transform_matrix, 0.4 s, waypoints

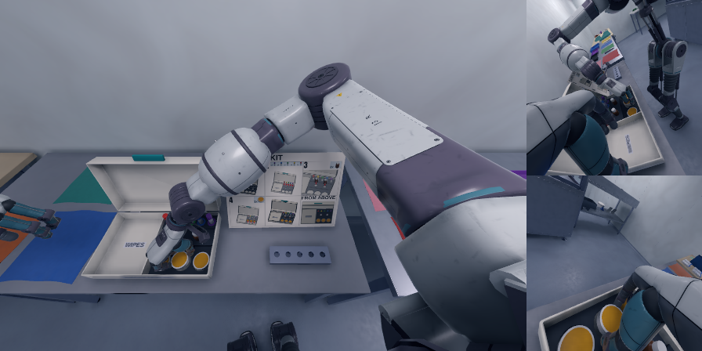R 358 217 45, 0 -2 -100, -35 94 -2, 31, tips 22 22 153, 22 92 154, 9 56 79. L 434 501 254, 0 0 -100, 6 100 0, 58, tips 21 -19 154, 30 -97 155, 6 -97 155. Base. Head -14 50. Camera 131 -19 672, 62 -15 -77, -24 -97 0
right matrix: -0.938 -0.348 -0.002 0.358 -0.348 0.937 -0.017 0.217 0.007 -0.015 -1.000 0.045; gripper: 0.031; thumb: 0.022 0.022 0.153; index: 0.022 0.092 0.154; middle: 0.009 0.056 0.079
left matrix: -0.998 0.064 -0.001 0.434 0.064 0.998 0.003 0.501 0.001 0.003 -1.000 0.254; gripper: 0.058; thumb: 0.021 -0.019 0.154; index: 0.030 -0.097 0.155; middle: 0.006 -0.097 0.155
base: 0.000 0.000 0.000
head: -0.244 0.873

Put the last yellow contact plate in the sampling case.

right matrix: -0.938 -0.347 0.000 0.359 -0.347 0.938 -0.017 0.217 0.006 -0.016 -1.000 0.037; gripper: 0.016; thumb: 0.023 0.035 0.151; index: 0.024 0.080 0.153
left matrix: -0.998 0.064 -0.001 0.434 0.064 0.998 0.003 0.501 0.001 0.003 -1.000 0.255
head: -0.245 0.873
